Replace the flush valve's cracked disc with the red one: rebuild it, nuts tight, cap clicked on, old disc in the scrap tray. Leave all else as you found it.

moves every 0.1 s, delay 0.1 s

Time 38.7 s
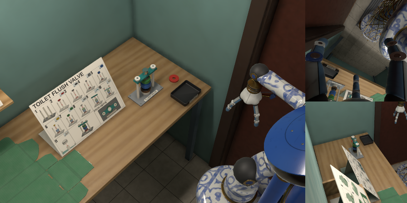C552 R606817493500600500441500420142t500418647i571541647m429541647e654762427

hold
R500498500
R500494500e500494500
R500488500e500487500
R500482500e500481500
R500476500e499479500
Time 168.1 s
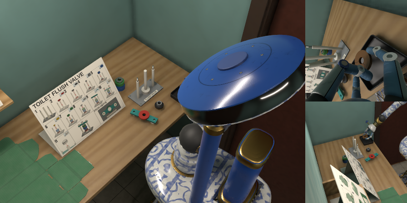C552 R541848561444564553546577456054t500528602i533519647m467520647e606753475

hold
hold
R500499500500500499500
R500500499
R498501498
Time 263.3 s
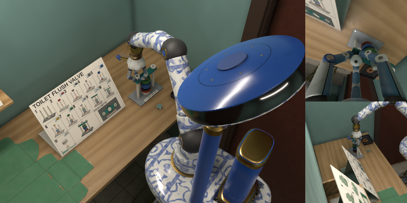C552 R479825550500600500580500560018t500483646i514508645m485508645e519724490

R500499500500554500500t500499500
R500499499500555500500i501501500
R500500500501555500500e489499494
R500500500501554500500
R500500500500554500500t500503499i497498499m503499499
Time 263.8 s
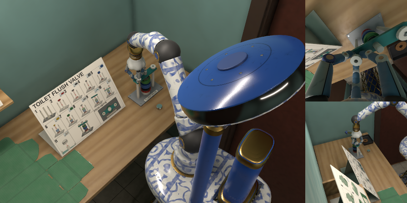C552 R479825550500600501594500466019t500482646i515509646m485508645e513723486

R500500500500551500500t500505498i494496498m505497498
R500500500500532500500t500505498m506497497
R500499500500512500500t500502500i497498499m503498499
Ri499500500m499501501
Ri500500501m498501502
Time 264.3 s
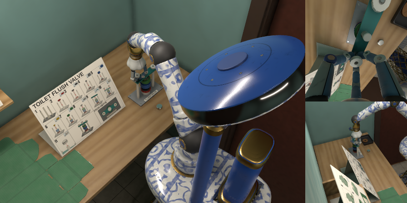C552 R479825550499600500560501420009t500486645i511506644m490506644e508723484

Rt500499500i501501500m498501501
R500499500500499500500t500496501i503502501m496502501
R500498500500498500500t500491501i508505501m492505501
R500498500500497500500t500489501i511506501m490506501
R500499500500494499500t500491501i509505501m492505501
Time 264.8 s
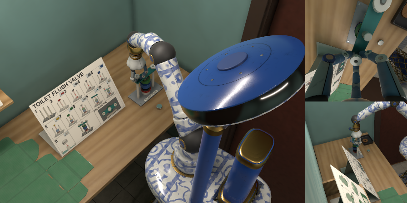C552 R479824550500600500561501421019t500482646i514508646m485509646e508723484

R501500500500476499500
R501500500500457500500
R500500500500447500500
R500500500500446500500m499500500
R500500500499445500500
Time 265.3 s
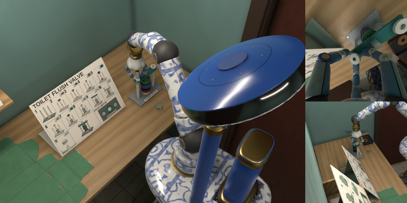C552 R479824550500600501596500472038t500473647i523513647m477513646e511723485

R500500500499445500500
R500500500500445500500
R500500499500446500500e515501507
R500500499499446500500
R501500500499445500500
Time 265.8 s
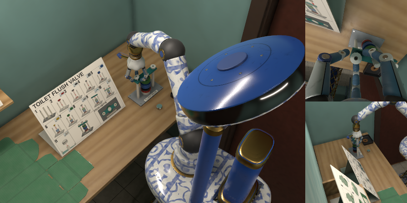C552 R479824550500600501576499565038t500473647i523513647m477513647e517723488

R500500500499445500500
R500500500500445500500
R500500500500446500500e514504508
R500500500499446500500
R500500501499445500500
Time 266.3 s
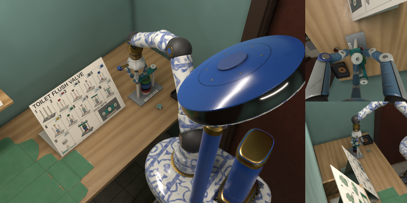C552 R479824550500600501496499600038t500473647i523513647m477513647e524725492

R500500500500446500500
R500500500500446500500
R500500500499445500500e514508508
R500500500499445500500
R500500500500446500500
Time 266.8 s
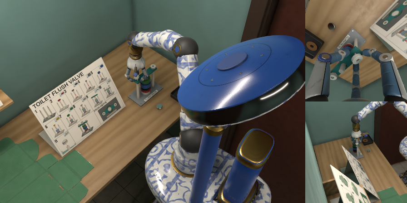C552 R479825550500600500414500551038t500473647i523513647m477513646e531728496

R500500500500446500500
R500500500500446500500e513510508
R500500500500445500500
R500501500500445499500
R500501500500446499500
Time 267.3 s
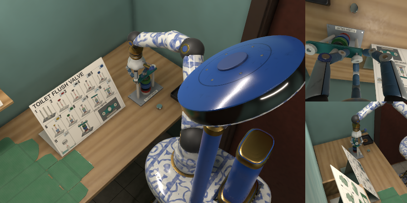C552 R479825550500600500415500447038t500473647i523513647m477513646e537733500

R500501500500450500500e511511508
R500501500500467500500
R500501500500487500500
hold
hold
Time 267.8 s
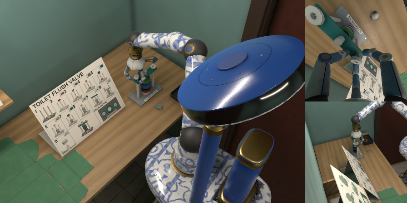C552 R480825550500600501460501409038t500473647i523513647m477513646e541737503

R501499500500502500500t500503500i498499500m502499500
R500500499500503500500t500506500i496498500m504498500
R500500499500503500500i496498500m504498500
R500500500500503500500t500505500i496498500m504498500
R500499500500503500500t500501500i499500500m501500500
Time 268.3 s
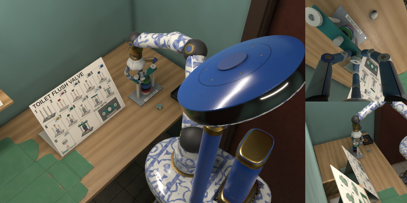C552 R479825550500600501456500410029t500478647i520511647m480511646e541736503

R500499500500506500500t500505498i495497498m505497498
R500500500500523500500t500501500i498499500m502499500
R500500500500543500500t500503499i497498499m503498499
R500500500500553500500t500507497i492495496m508495496
R500499500500554500500t500512494i486492492m515492492e491491493
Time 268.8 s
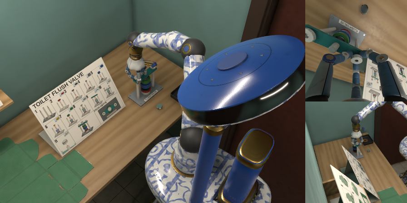C552 R479825550500600500422500437021t500482646i516509646m484509646e539734501

R500499500500554500500
R501499500500554500500t500506498i491495496m511494495
R500499500500555500500t500499501i501500501m496502503
R500499500501554500500t500494503i507504504m489505505e490493493
R500500499501554500500
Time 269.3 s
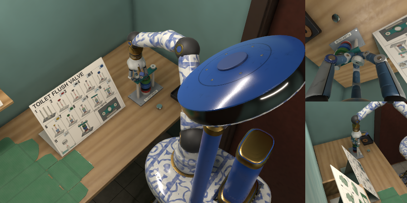C552 R479825550500600500402500521005t500489644i510505643m493505642e532729497

R500500499500555501500t500495502i504503503m495503503
R500500500500555501500t500496501i502502501m498501501
R500500501500554500500
R500500500500554500500e489496494
R500499500500554500500
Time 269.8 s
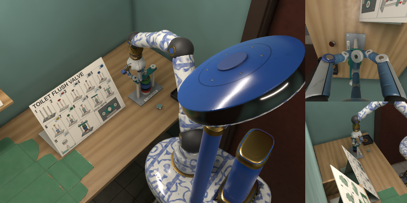C552 R479825550500600500473500596022t500481646i516509646m484509646e526726494

R500499500500555500500
R499499500501555500500
R500500499501554500500
R501500499500554500500e490497494
R500500500500554500500
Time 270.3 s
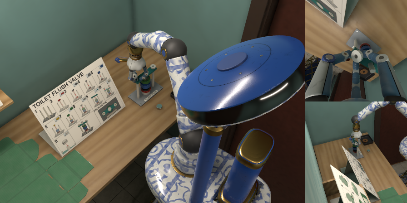C552 R479825550500600501566500575022t500481646i516510646m484509646e519724490

R500500501500555500500
R500499500501554500500
R500499500501554500500
R500500500500555500500e489499495
R500500500500555500500
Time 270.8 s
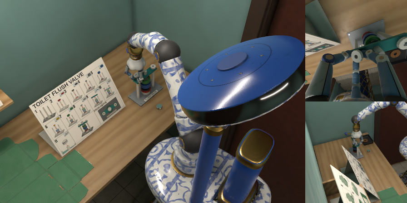C552 R479825550500600501599500486022t500481646i516510646m484509646e513723486

R500500500500554500500
R500500499500551500500
R500500500500532500500
R500500500500512500500
hold
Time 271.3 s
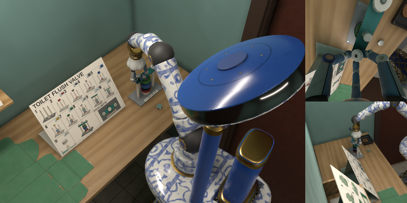C552 R479825550499600500560501420022t500481646i516510646m484509646e507723484

hold
R500498500500498499500t500497500i503502500m497502500
R500497500500497499500t500492500i507504500m493504500
R500498500500497500500t500493500
R501499500500494500500
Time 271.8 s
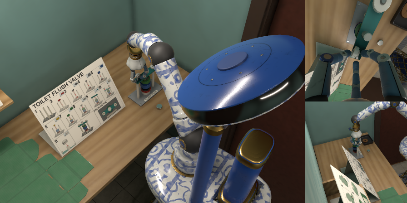C552 R479824550500600500562500421032t500475646i520512646m480511646e507723483

R501500500500476500500
R500500500500457500500
R500500500500447500500
R500500500500446500500
R500500500500446500500
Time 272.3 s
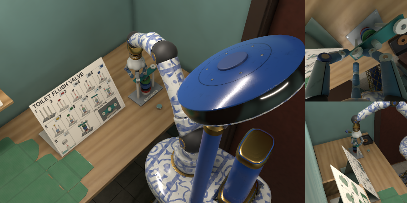C552 R479825550500600501596500472038t500473646i523514646m477513646e510723485

R500500500499445500500
R500500500499445500500e515502508
R500500500500446500500
R501500500500446500500
R500500500499445500500
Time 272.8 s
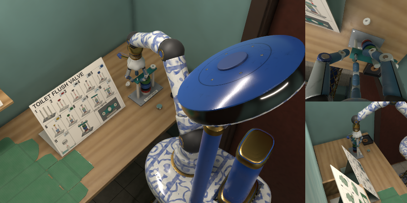C552 R479825550500600501576499565038t500473646i523514646m477513646e517723488

R500500500499446500500
R500500500499446500500
R500500500500446500500e515504508
R500500500500445500500
R501500500499445500500
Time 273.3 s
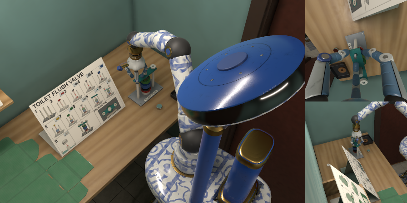C552 R479825550500600501486499599038t500473646i523514646m477513646e523725492

R500500500499445500500
R500500500500446500500
R500500500500446500500e514507508
R500500500499446500500
R500500501499446500500
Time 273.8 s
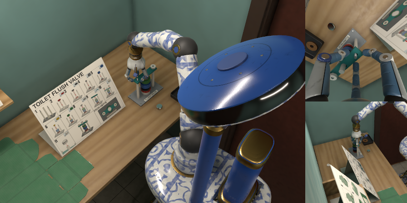C552 R479825550500600501409500542038t500473646i523514646m477513646e530727496

R500500500500445500500
R500500500500446500500
R500500499500445500500e513510508
R500501500500445500500
R501501500500445500500
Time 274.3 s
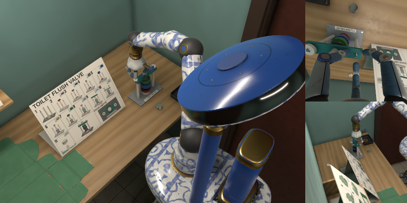C552 R479825550500600500415500447038t500473646i523514646m477513646e536732499

R500501500500450500500
R500501500500468500500
hold
hold
hold
